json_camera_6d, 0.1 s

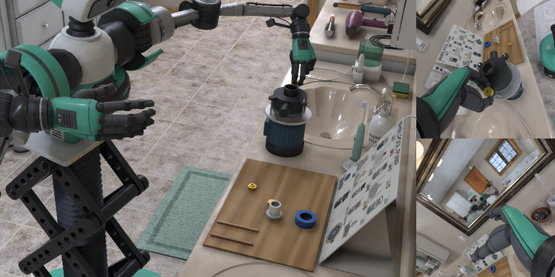R -145 -75 1076, 74 -29 61, 67 35 -65, 96, tips 15 -12 123, 21 106 124, 4 106 125, -13 107 122, -28 104 102. L 295 -199 2011, -4 85 52, -10 -52 85, 21, tips 17 -30 124, 24 -67 126, 5 -66 126, -10 -42 56, -22 -42 51. Base. Camera 1077, 4 -86 -51
{"right": {"position": [-0.145, -0.075, 1.076], "rotation": [0.024, -0.894, -0.448, 0.674, 0.345, -0.653], "gripper": 0.096, "thumb": [0.015, -0.012, 0.123], "index": [0.021, 0.106, 0.124], "middle": [0.004, 0.106, 0.125], "ring": [-0.013, 0.107, 0.122], "little": [-0.028, 0.104, 0.102]}, "left": {"position": [0.295, -0.199, 2.011], "rotation": [-0.994, 0.017, -0.107, -0.100, -0.522, 0.847], "gripper": 0.021, "thumb": [0.017, -0.030, 0.124], "index": [0.024, -0.067, 0.126], "middle": [0.005, -0.066, 0.126], "ring": [-0.010, -0.042, 0.056], "little": [-0.022, -0.042, 0.051]}, "base": [0.000, 0.000, 0.000]}

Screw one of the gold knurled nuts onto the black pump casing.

{"right": {"position": [-0.145, -0.076, 1.077], "rotation": [0.024, -0.894, -0.447, 0.674, 0.345, -0.653], "gripper": 0.096, "thumb": [0.015, -0.012, 0.123], "index": [0.021, 0.106, 0.124], "middle": [0.004, 0.106, 0.125], "ring": [-0.013, 0.107, 0.122], "little": [-0.028, 0.104, 0.102]}, "left": {"position": [0.294, -0.198, 2.011], "rotation": [-0.879, 0.212, -0.427, -0.474, -0.476, 0.740], "gripper": 0.026, "thumb": [0.017, -0.027, 0.124], "index": [0.023, -0.068, 0.125], "middle": [0.005, -0.069, 0.125], "ring": [-0.010, -0.042, 0.056], "little": [-0.021, -0.042, 0.051]}, "base": [0.000, 0.000, 0.000]}
